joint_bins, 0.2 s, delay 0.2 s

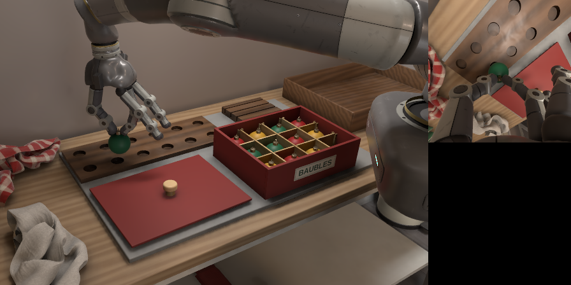R joints -15 77 -67 69 39 92 107, 700 -193 120, -8 0 -100, -100 3 8, 8, tips 0 -17 176, 30 110 168, 0 15 177, -30 110 168. Torso joints 816. Base. Camera 308 712 628, 15 -86 -49, -98 -19 3

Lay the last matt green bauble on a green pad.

120 118 120 152 126 128 113 0 128 128 128 128 128 128 128 128 128 128 128 128 128 128 128 128
